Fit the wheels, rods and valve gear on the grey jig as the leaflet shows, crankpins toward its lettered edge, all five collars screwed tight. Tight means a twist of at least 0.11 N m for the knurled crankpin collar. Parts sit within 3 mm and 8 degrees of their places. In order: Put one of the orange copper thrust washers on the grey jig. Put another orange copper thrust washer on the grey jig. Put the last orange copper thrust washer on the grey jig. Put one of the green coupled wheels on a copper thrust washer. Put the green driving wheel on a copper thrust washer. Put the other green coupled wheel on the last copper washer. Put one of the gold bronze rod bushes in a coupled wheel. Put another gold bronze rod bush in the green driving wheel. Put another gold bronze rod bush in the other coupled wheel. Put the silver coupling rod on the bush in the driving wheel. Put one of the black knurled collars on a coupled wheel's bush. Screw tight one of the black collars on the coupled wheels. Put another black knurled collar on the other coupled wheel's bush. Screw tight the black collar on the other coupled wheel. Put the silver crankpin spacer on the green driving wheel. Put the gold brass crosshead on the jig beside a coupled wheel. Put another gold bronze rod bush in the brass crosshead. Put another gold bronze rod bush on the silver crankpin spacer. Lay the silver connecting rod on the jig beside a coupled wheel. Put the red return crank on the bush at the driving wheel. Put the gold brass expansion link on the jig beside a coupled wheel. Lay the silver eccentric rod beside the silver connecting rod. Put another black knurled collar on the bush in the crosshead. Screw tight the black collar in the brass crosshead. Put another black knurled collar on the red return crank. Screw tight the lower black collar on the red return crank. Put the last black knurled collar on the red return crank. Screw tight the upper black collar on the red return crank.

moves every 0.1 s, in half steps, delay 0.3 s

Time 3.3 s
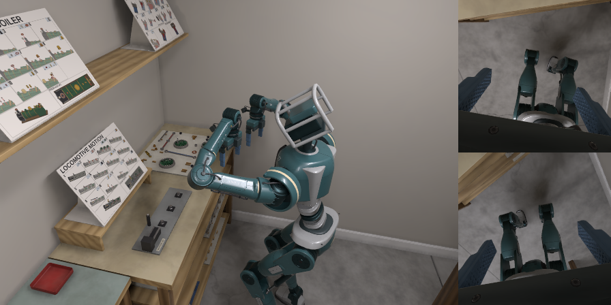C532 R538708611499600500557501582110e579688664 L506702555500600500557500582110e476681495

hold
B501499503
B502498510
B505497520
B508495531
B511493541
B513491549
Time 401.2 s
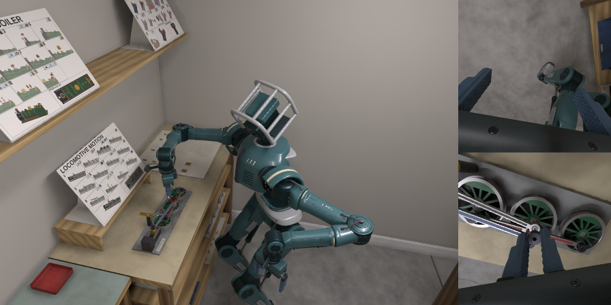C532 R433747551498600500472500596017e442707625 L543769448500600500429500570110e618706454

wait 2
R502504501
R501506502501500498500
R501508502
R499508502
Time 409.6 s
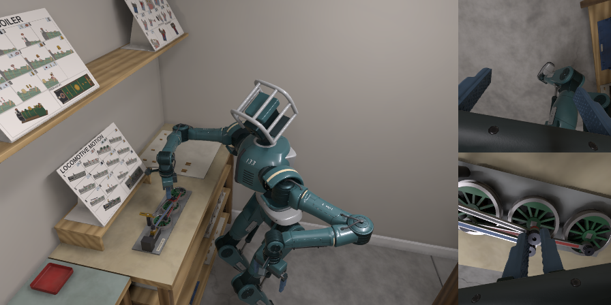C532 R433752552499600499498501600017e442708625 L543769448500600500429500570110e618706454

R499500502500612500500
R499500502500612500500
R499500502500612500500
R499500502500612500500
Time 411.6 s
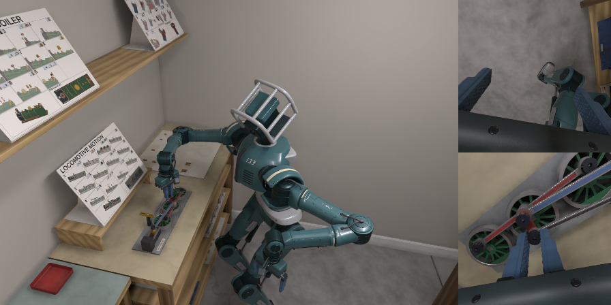C532 R433752552499600499424499434017e443711625 L543769448500600500429500570110e617705454

R500500500500456500500
R500500500500414500500
R500500500500392500500
R500500500500390500500
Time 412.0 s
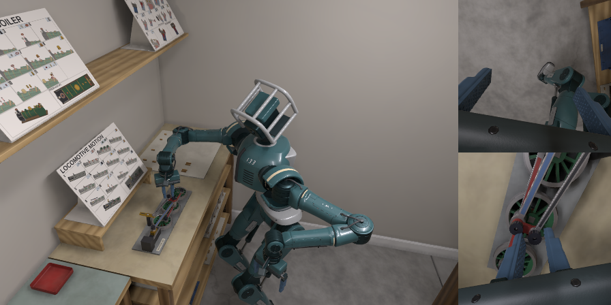C532 R433752552499600499407499462023e443711625 L543769448500600500429500570110e617705454

R500500500500390500500
R500500500500390500500
R500500500502390501500
R500500500502390501500
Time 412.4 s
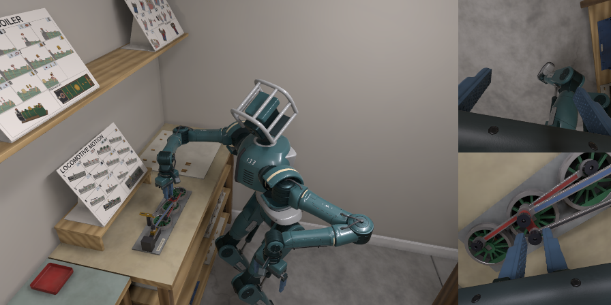C532 R433752552499600499459499409023e443711625 L543769448500600500429500570110e617705454

R500500500500390500500
R500500500500390500500
R500500500500390500500
R500500500500390500500
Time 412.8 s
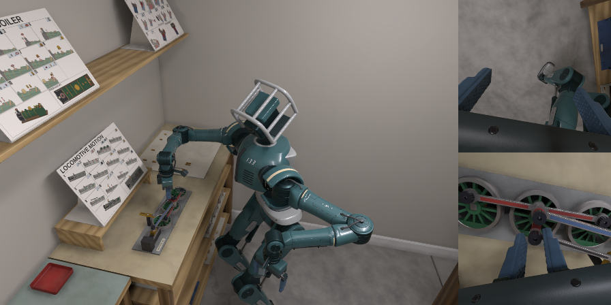C532 R433752552499600499536500407023e442710625 L543769448500600500429500570110e617705454

R500500500500390500500
R500500500502390501500
R500500500502390501500
R500500500500390500500
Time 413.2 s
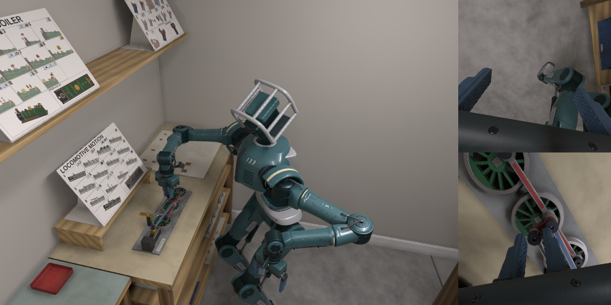C532 R433752552499600499592501460023e442710625 L543769448500600500429500570110e617705454

R500500500501390498500
R500500500501390498500
R500500500500390500500
R499500502500392500500
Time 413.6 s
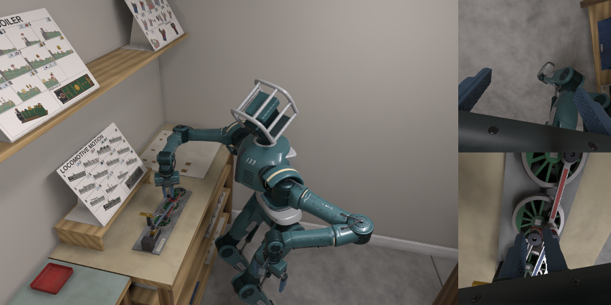C532 R433752552499600499596502529023e442709625 L543769448500600500429500570110e617705454

R500500500500392500500e499488502
R500500500500390500500
R500500500500388500500
R500500500502388501500
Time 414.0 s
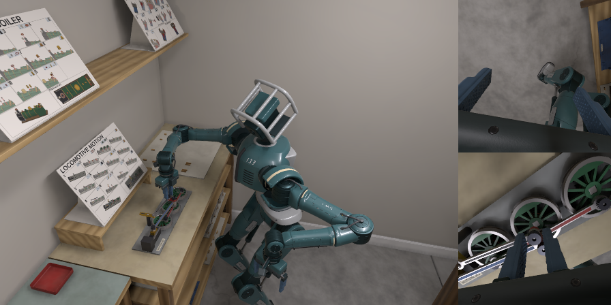C532 R433752552499600499539501592023e442708626 L543769448500600500429500570110e617705454

R500500500502390501500
R500500500500390500500
R500500500500390500500
R500500500500396500489
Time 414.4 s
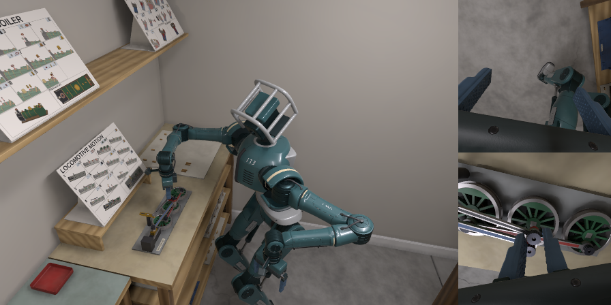C532 R433752552499600499461500592023e442707625 L543769448500600500429500570110e617705454

R500500500500432500500
R500500500500468500500
hold
hold
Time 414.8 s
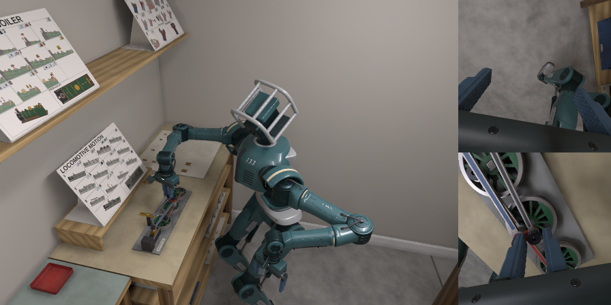C532 R433752552499600499409500541018e442707626 L543769448500600500429500570110e617705454

R500500500500500500494
hold
hold
R500500500500544500500
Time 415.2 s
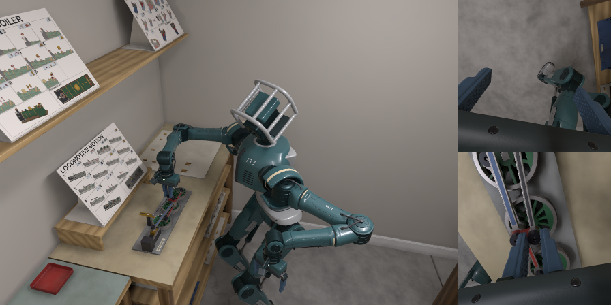C532 R433752552499600499406499534017e442707626 L543769448500600500429500570110e617705454

R500500500500588500500
R500500500500610500500
R500500500500612500500
R500500500500612500500
R500500500500610500500
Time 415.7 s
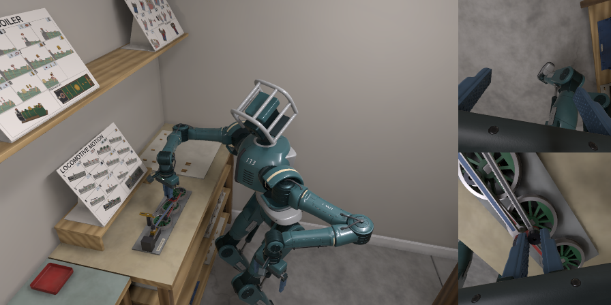C532 R433752552499600499434500575017e442708626 L543769448500600500429500570110e617705454

R500500500500612500500
R500500500500612500500
R500500500500612500500e500496500
R499500502500612500500
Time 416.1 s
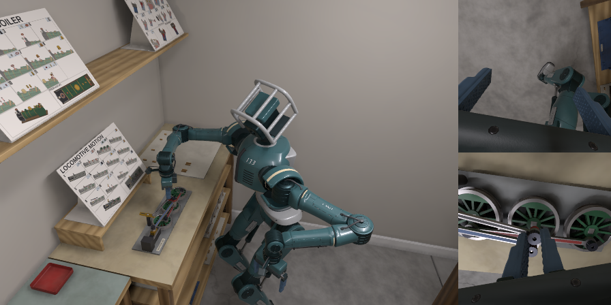C532 R433752552499600500498500600017e442708625 L543769448500600500429500570110e617705454

R499500502499612502500
R499500502499612502500
R500500500500612500500
R500500500500612500500
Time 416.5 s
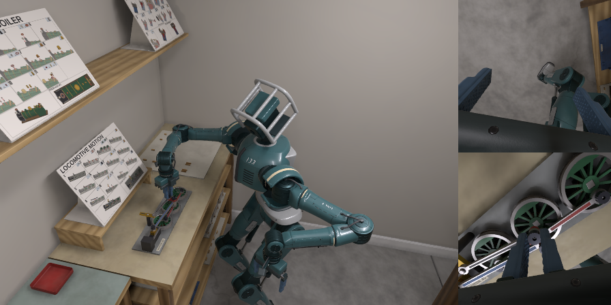C532 R433752552499600499570501571017e442708625 L543769448500600500429500570110e617705454

R500500500500612500500
R499500502499612502500
R499500502499612502500
R499500502500612500500
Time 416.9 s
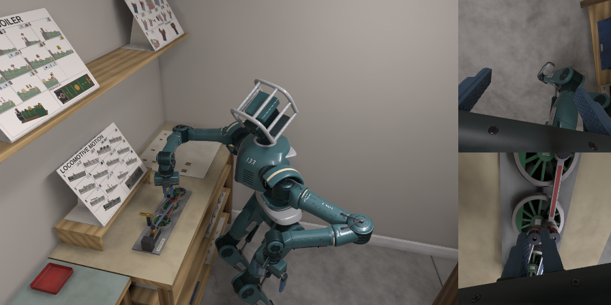C532 R433752551499600499599501489017e442709625 L543769448500600500429500570110e617705454

R500500500500612500500e499494502
R500500500500612500500
R500500500500612500500
R500500500500612500500
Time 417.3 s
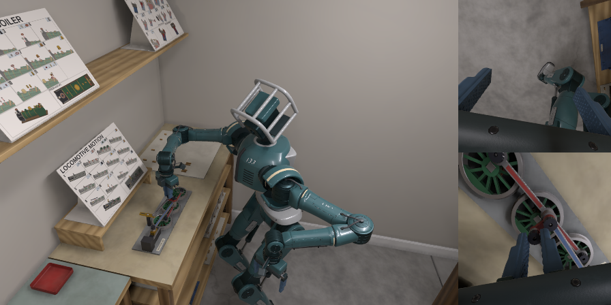C532 R433752552499600499561500420017e442709625 L543769448500600500429500570110e617705454

R500498500500610500500
R500498500500610500500
R500498500500610500500
R500498500500612500500
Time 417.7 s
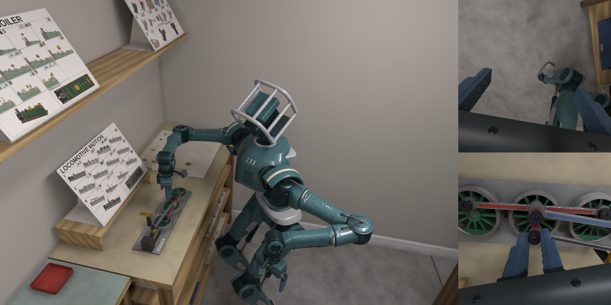C532 R433752552499600499485499401017e442710625 L543769448500600500429500570110e617705454

R500498500500612500500
R500498500500606500515
R500498500500564500506
R500500500500512500500
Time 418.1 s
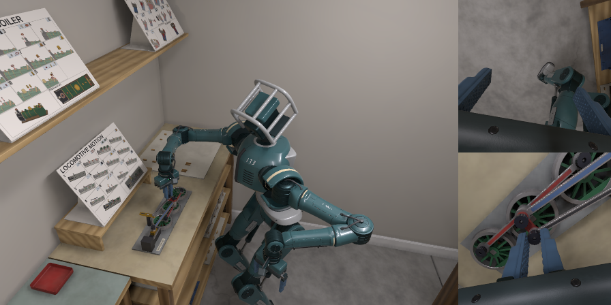C532 R433752552499600499425499434017e443710625 L543769448500600500429500570110e617705454

R500502500502456501500
R500502500502414501500
R500500500500394500500
R502500501500388500500
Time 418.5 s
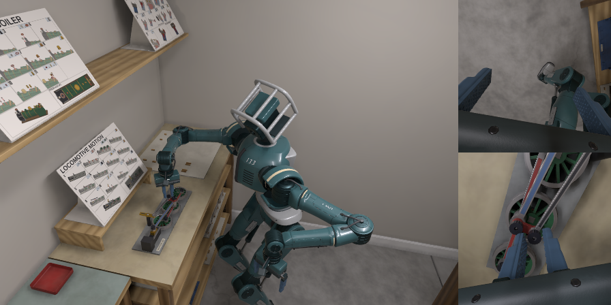C532 R433752552499600499411499455023e443711625 L543769448500600500429500570110e617705454

R500500500500388500500
R500500500500390500500
R500500500500390500500
R500500500500390500500
